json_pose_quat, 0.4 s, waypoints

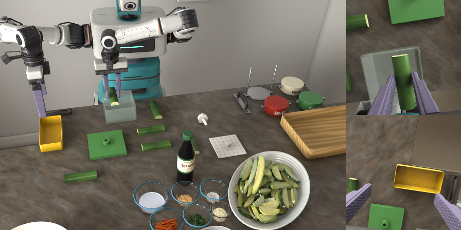R 460 -353 212, 0 0 -100, -100 -7 0, 128. L 293 -98 107, 0 0 -100, 6 -100 0, 33. Base. Camera 1623 -128 1022, -77 17 -61, 19 98 3
{"right": {"position": [0.460, -0.353, 0.212], "rotation": [0.001, 0.732, -0.681, 0.002], "gripper": 0.128}, "left": {"position": [0.293, -0.098, 0.107], "rotation": [0.002, 0.999, 0.032, 0.000], "gripper": 0.033}, "base": [0.000, 0.000, 0.000]}

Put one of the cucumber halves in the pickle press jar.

{"left": {"position": [0.294, -0.098, 0.059], "gripper": 0.030}}
